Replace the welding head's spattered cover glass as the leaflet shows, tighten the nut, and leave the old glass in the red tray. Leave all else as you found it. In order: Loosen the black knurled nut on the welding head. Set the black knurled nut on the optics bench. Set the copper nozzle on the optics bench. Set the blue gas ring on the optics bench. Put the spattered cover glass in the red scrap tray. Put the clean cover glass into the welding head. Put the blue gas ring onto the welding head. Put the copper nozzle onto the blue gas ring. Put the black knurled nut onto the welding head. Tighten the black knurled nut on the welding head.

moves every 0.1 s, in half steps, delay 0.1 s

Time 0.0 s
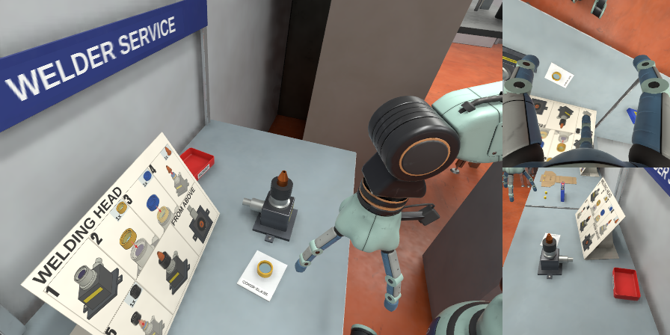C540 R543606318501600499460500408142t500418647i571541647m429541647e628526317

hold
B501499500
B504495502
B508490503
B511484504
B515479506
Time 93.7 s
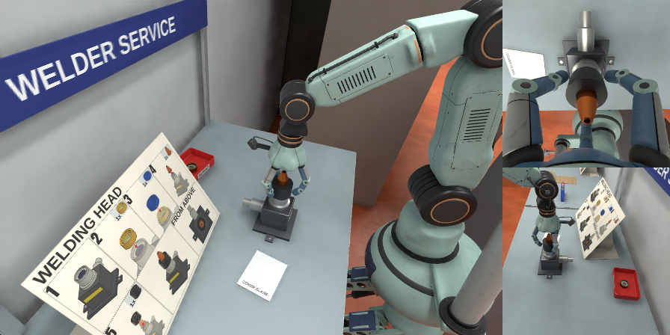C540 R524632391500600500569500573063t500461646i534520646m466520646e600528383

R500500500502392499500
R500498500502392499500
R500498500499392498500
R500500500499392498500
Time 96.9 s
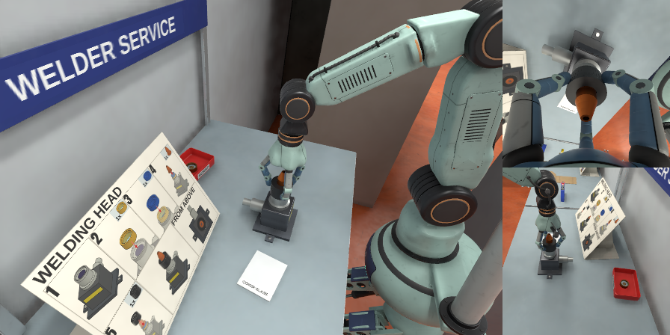C540 R524631391500600500586500449052t500466646i530517646m471517646e600528383

R500500500500602500500
R500500500500604500500i481491493
R500500500499604503500
R500500500499602503500
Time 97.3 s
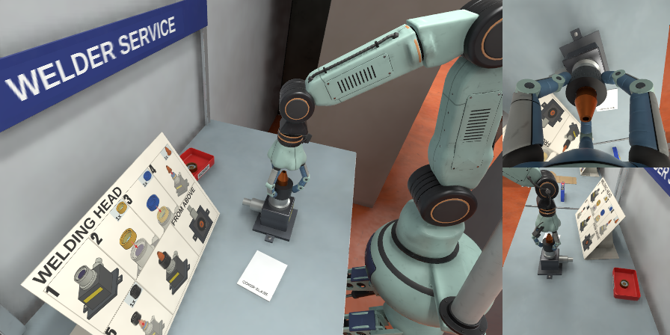C540 R524632391500600500526500403052t500466646i530516646m471517646e600528383

R500500500500602500500
R500500500500602500500
R500500500498602501500
R500500500498602501500
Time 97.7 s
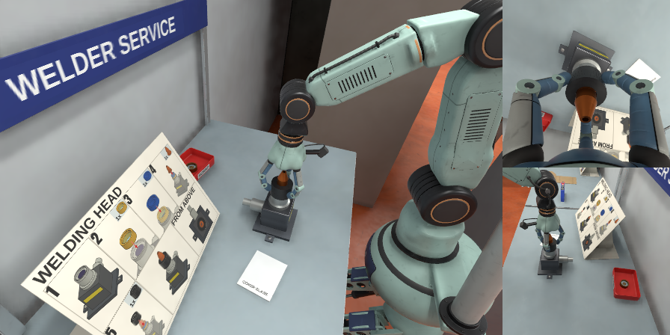C540 R524632391500600500451500413052t500466646i530517646m471516646e600528383

R500500500500602500500
R500500500500604500500
R500500500499604503500
R500500500499604503500
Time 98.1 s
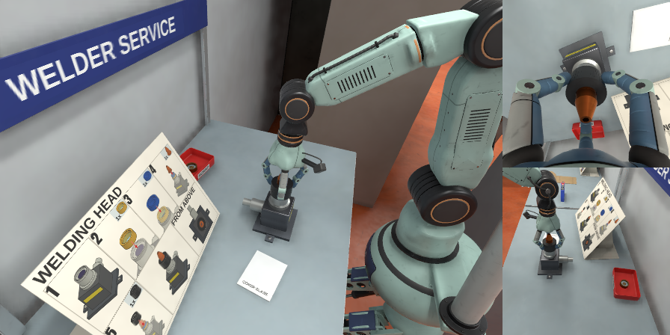C540 R524632391500600500404500473052t500466646i530517646m471516646e600528383

R500500500500602500500
R498500501500602500500
R500500500499604503500
R500500500499604503500
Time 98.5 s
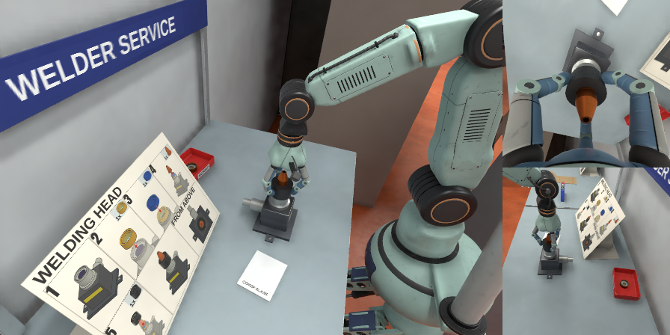C540 R524632391500600500413500549052t500466646i530517646m470516646e600528383

R500500500500602500500
R498500501500602500500
R500500500501602502500
R500500500499604503500
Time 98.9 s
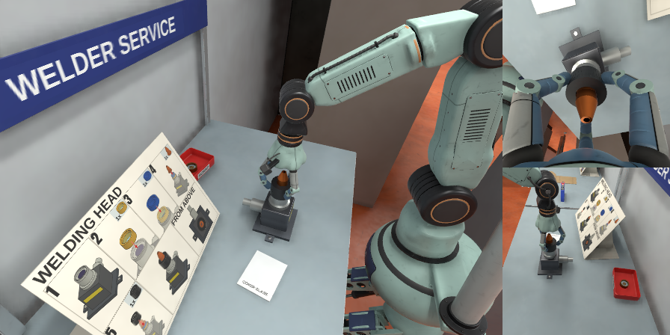C540 R524632391500600500472500596052t500466646i530517646m470516646e600528383

R500500500498602501500
R500500500500602500500
R500500500500602500500
R500500500501602502500
